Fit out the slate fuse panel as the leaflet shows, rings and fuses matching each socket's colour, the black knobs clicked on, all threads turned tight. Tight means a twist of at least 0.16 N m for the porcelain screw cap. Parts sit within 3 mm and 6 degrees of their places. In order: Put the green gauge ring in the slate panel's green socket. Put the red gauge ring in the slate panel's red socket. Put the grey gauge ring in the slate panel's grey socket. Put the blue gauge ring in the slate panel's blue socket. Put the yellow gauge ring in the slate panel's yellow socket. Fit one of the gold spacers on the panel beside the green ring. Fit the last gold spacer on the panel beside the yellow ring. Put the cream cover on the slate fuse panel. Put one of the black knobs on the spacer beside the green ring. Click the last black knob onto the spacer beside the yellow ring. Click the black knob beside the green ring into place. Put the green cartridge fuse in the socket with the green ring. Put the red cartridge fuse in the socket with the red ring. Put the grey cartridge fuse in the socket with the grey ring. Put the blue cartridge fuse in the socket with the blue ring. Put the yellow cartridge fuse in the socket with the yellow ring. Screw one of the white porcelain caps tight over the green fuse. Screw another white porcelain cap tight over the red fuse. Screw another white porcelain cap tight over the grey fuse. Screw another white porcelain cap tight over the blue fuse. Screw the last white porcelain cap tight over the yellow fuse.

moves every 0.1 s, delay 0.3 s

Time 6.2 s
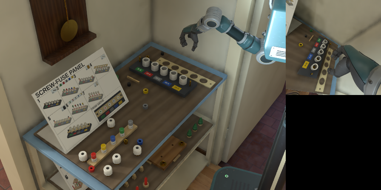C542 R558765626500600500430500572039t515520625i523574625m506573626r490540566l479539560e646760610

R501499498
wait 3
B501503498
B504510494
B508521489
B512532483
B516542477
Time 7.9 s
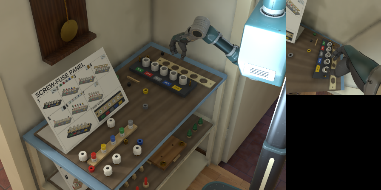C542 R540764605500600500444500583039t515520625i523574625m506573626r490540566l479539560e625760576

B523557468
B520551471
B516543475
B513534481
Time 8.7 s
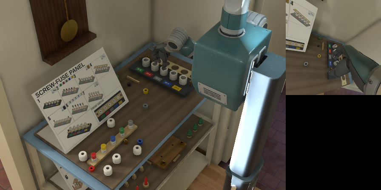C542 R522764590501600500457500590039t515520625i523574625m506573626r490540566l479539560e600760547

hold
hold
hold
hold
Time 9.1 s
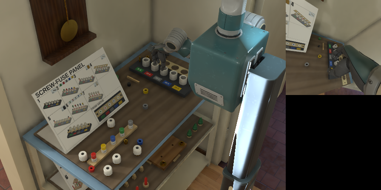C542 R522764591500600500457500590039t515520625i523574625m506573626r490540566l479539560e600760547

hold
hold
hold
R500501498
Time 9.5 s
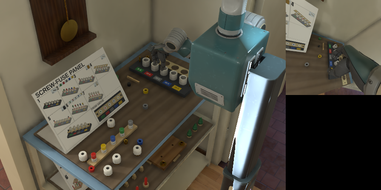C542 R522764590500600500457500590039t515520625i523574625m506573626r490540566l479539560e600760547

R500506498e500507500
R500514498e500515501
R500521499e500522501
R500526499e502523499
R500528499e503523498
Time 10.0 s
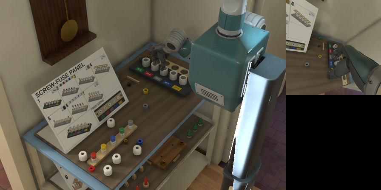C542 R522767590500600500457500590039t515520625i523574625m506573626r490540566l479539560e600762546

R500525498e502523499
R500523498e501523500
R500522499e500523500
R500523499e501523500
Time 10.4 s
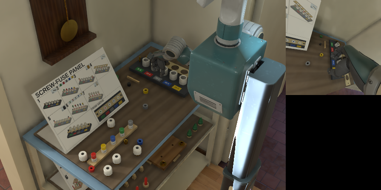C542 R522777590500600500457500590039t515520625i523574625m506573626r490540566l479539560e600772546

R500522499e500523500
R500521498e500523501
R500521498e500523501
R500520499e499523501
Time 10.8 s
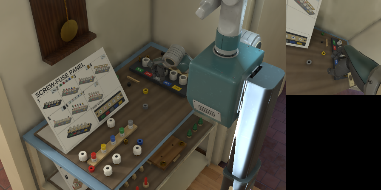C542 R521787590500600500457500590039t515520625i523574625m506573626r490540566l479539560e600781546

R500515499e497522503
R500507499e497513503
hold
hold
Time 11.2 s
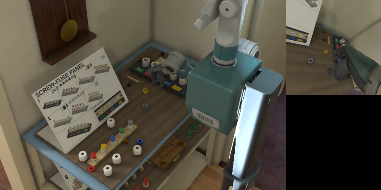C542 R522795590500600500457500590039t515520625i523574625m506573626r490540566l479539560e600790546

hold
hold
R493496505500497500500
R484493513500493500500
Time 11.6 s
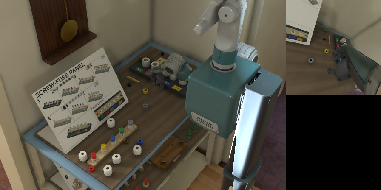C542 R521796590500600500457500590039t515520625i523574625m506573626r490540566l479539560e599791547

R473494525500488500500
R466500532500484500500
R461504535500482501500
R460507535500481501500
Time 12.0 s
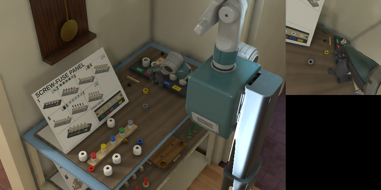C542 R517794594501600500452500587039t515520625i523574625m506573626r490540566l479539560e595790552

R461509535500481501500
R461511535500482501500
R461511535500482501500
R460512535501482501500
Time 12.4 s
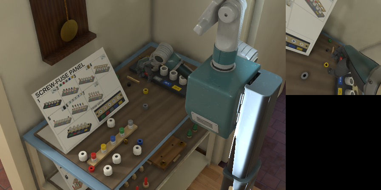C542 R500797610501600500429501570039t515520625i523574625m506573626r490540566l479539560e586785565

R461512535501482501500
R461514535500482501500
R462516534500482501500
R464519532501483501500
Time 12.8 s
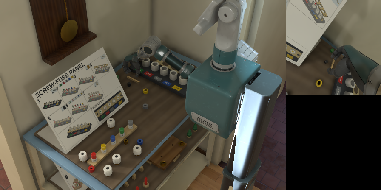C542 R484802624501600500414501550039t515520625i523574625m506573626r490540566l479539560e575777576

R473521524501487502500
R482520514501492502500
R493514505
hold
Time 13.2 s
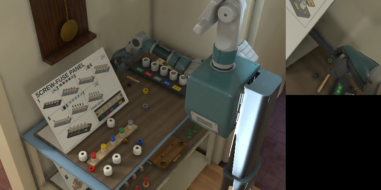C542 R471809636501600500405501531039t515520625i523574625m506573626r490540566l479539560e560764584

hold
hold
hold
hold
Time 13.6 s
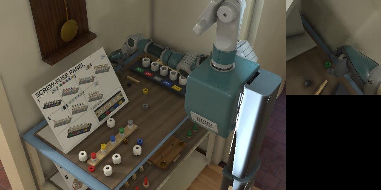C542 R468813639500600500404500527039t515520625i523574625m506573626r490540566l479539560e557762584

hold
R500508499
R499516500
R500521499
R500517499
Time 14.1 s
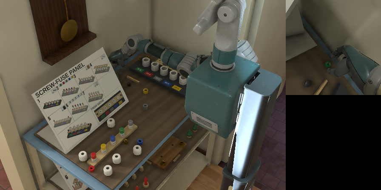C542 R468816639500600500404500527039t515520625i523574625m506573626r490540566l479539560e557762584

R501514498
R500510498
hold
R501505498
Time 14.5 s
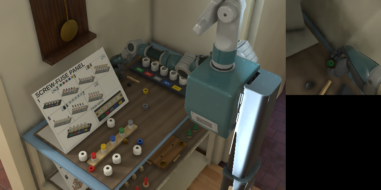C542 R468822639500600500404500527039t515520625i523574625m506573626r490540566l479539560e555761583

hold
Rt500502500
Rm501501500
R502502498
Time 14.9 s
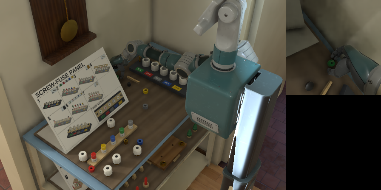C542 R467822639500600500404500527041t515518625i523574625m506573625r490540566l479539560e553760583

R502497497t499503499
R502494497t499507500i500495500m500494500
Rt500511500i500489500m500488500
Rt500511500i500488500m500488500
Rt500504499i500498499m500498499
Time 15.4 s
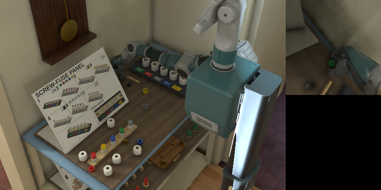C542 R467821639500600500404500527033t515523624i523571625m507570626r490540566l479539560e555762583

Rt501509498i499497499m499496498r500501498l500500498
Rt502516495i499494498m499493497r500500497l500500497
Ri499492498m499492497r500500497
Rt501515495i499490497m500492497r500500497l501501497
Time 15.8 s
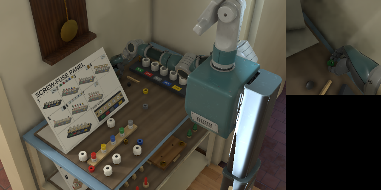C542 R468821639500600500404500527021t515529624i523565625m506564625r490540565l479539559e555762583

Rr500500497
Rt501514496m500494498r500500497l501501498
Rr500500497l500500498
R500497499
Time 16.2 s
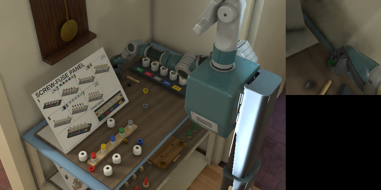C542 R468821639500600500404500527017t515531624i524565625m506562624r490540561l479540555e555762583

R500489499r500501498l500500498
R502479499500499500500
R510469503500497500500
R519462508500495499500r499501499l500501499
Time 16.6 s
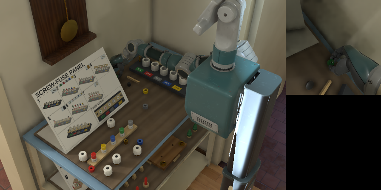C542 R467820639500600500404500527017t515531624i524565625m506562625r490540558l479540553e555762583

R527458513500492500500
R532457515500491500500
R536458517500490500500t500515496r500501499l500501499
R537458517500489500500
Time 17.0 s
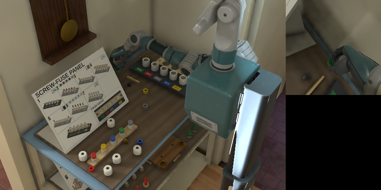C542 R475804643500600501402499519017t515531624i524565625m506562625r490542557l478541552e561761588

R538459518499488500500
R538460519499489500500
R539462520500489500500
R539466519500489499500
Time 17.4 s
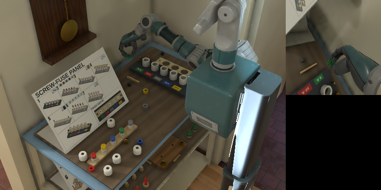C542 R488790650499600501400499506017t514531624i524565625m506562625r490542556l478542551e570757595

R535475516500490500500
R527486512500492500500
R515494506500495500500
R506497501
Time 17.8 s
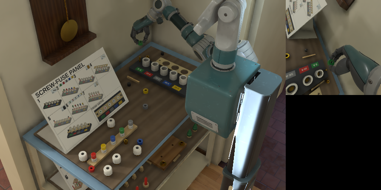C542 R503776659500600501400500491017t514531624i524564625m506562625r490542556l478542551e576749602

Rt502515495r500501500
hold
hold
R500501499
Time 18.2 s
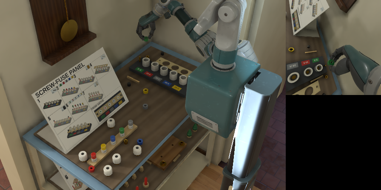C542 R507775660499600500401500487017t514531624i524565625m506562625r490543556l478542551e577747603

R500507498e497505501
R500516498e498513501
R500524498e498520500
R501524499e498520501
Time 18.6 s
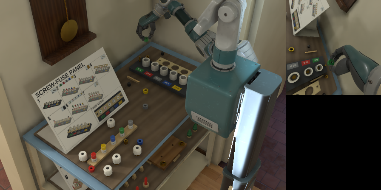C542 R507777660500600500401500487017t514531624i524565625m506562625r490543556l478542551e577748603

R500521498500500500500e498519501
R500519498e499519501
R500519498e498519501
R501520498e498520501
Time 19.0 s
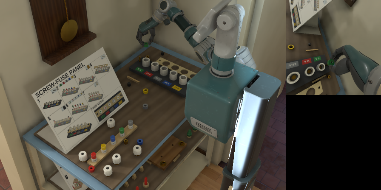C542 R507787661500600500401500487017t514531624i524565625m506562625r490543556l478542551e577756603

R501517498e498519501
R500511498e498514502
hold
hold
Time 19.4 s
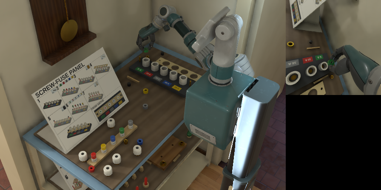C542 R507795661500600500401500487017t514531624i524565625m506562625r490543556l478542551e577765603

hold
R501500498t503515495i498490497
hold
R500501498
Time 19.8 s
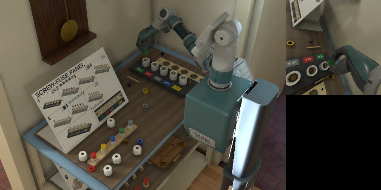C542 R507795661500600500401500487017t514531624i524565625m506562625r490543556l478542551e577767603

R500507498500503500500
R500514498500506499500
R501519499500507499500
R501520499500506500500
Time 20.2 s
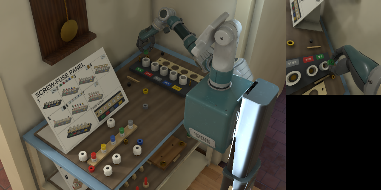C542 R507797660500600500401500489017t515531624i523565625m506562625r490543556l478542551e577767603

R501514499500504500500
hold
hold
hold
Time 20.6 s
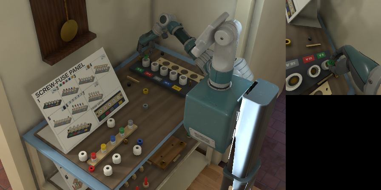C542 R507804661500600500400500496017t515531624i523565625m506562625r490543556l478542551e579771601

Rt501515495m501495498
hold
hold
R501502498
R501505498
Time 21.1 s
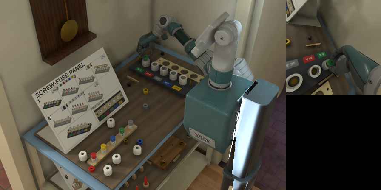C542 R507804661501600500400501497018t515531624i523565625m507562625r490543556l478542551e579771601

R501505499
R500504500
R499503500
R498503499
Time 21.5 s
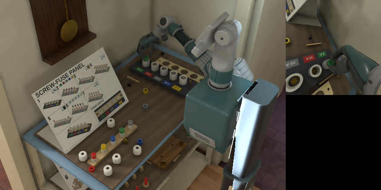C542 R507806661501600500400501497018t515531624i523565625m507562625r490543556l478542551e579772600

R499502499
R499502499
hold
hold
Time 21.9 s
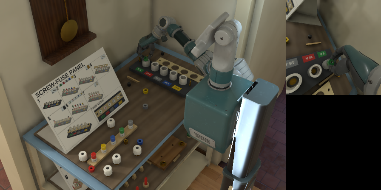C542 R507807661501600500400501497018t515531624i523565625m507562625r490543556l478542551e578772600

R500500499
hold
hold
hold
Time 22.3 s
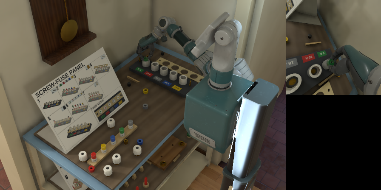C542 R507808661501600500400501497018t515531624i523564625m507562625r490543556l478542551e578772600

hold
R500500498
R500501498
hold
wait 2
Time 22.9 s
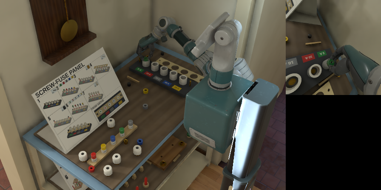C542 R507808661501600500400501497018t515531624i523564625m507562625r490543556l478542551e578772600

hold
hold
R500501499
R500502499
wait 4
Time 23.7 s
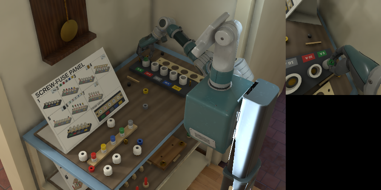C542 R507808661501600500400501497018t515531624i523564625m507562625r490543556l478542551e578771600

hold
Rt501508498i499495499m500498499
Rt500501500i500500501m500499500
R500502498t500499500i500501500m500501500
Rt500499500i500502500m500502500
Rt500499500i500504500m500503500
Rt500499499i500505500m500504500
Rt501496500i500509501m500508501r500498503l500499503
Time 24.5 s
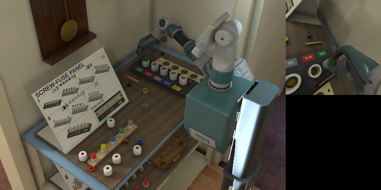C542 R507808661500600500400500496021t514528624i523564625m507563625r490543556l478542551e578772600

Rt501495500i500510501m500509501r500497504
Rt500497500i501509501m500509501r500497504l501498506
Rt500499500i501500500r500499505l500499503
Ri500497500m499501500r500500504l500500503
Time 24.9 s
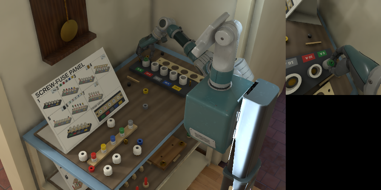C542 R507808661500600500400500497028t515525624i523570625m507567624r490542558l478541552e578772600

Rm500497500r500501503l500500502
Rm500497500r500500502
Ri500499500r500500502l501500501
Rt500500501l501500501
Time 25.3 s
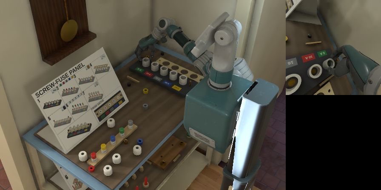C542 R507809661501600500400501496035t515523624i524572625m506574625r490540564l478540557e578772600

R500497498
R499490494l500499501
R497481488
R492474473
R487473459500499500500t500500499
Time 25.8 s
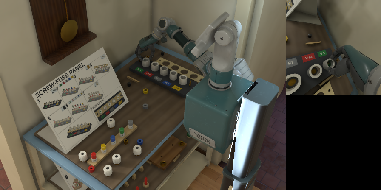C542 R507808661501600500400501497034t515523625i524571625m507571625r490540566l479540559e578772600

R484473450500498500500
R483474448500498500500i500501500
R482475447500498500500t500499500
R482476446499498500500
